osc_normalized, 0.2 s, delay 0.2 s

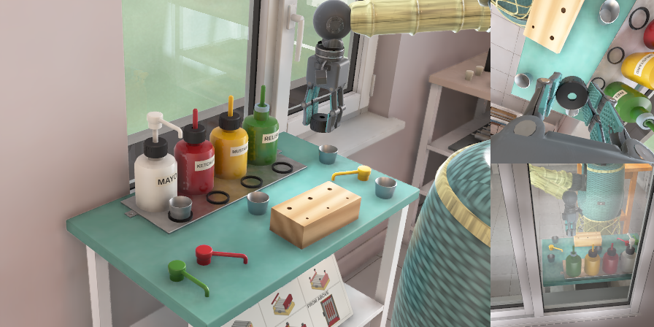R 699 -199 180, 0 0 -100, 93 36 0, 48. Camera -298 719 751, 72 -51 -46, -56 -83 5

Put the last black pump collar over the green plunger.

[0.257, 0.072, 0.123, 0.005, -0.006, 0.201, 0.25]
